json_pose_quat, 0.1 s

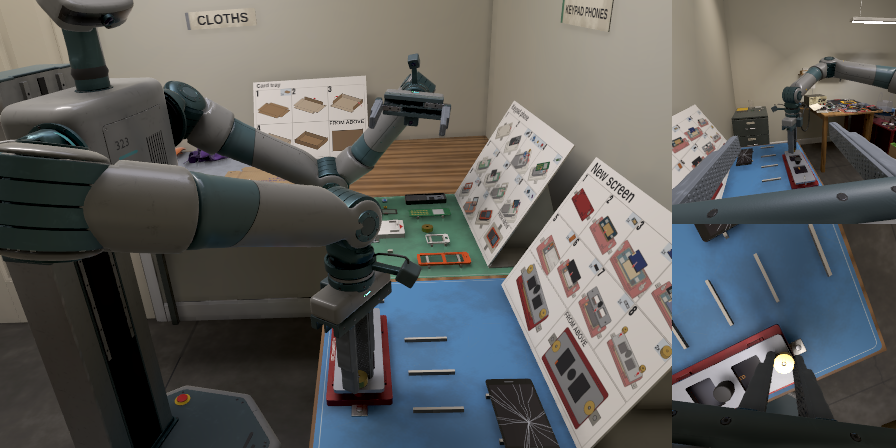R 610 -265 45, 0 0 -100, -38 -93 0, 27. L 627 173 312, 4 -100 -7, -99 -5 12, 128. Camera 770 -854 576, -26 87 -42, 96 26 -7
{"right": {"position": [0.610, -0.265, 0.045], "rotation": [0.000, 0.981, -0.192, 0.002], "gripper": 0.027}, "left": {"position": [0.627, 0.173, 0.312], "rotation": [0.501, 0.557, -0.474, 0.462], "gripper": 0.128}}

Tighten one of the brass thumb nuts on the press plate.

{"right": {"position": [0.611, -0.265, 0.045], "rotation": [0.001, 0.874, -0.486, 0.001], "gripper": 0.017}}
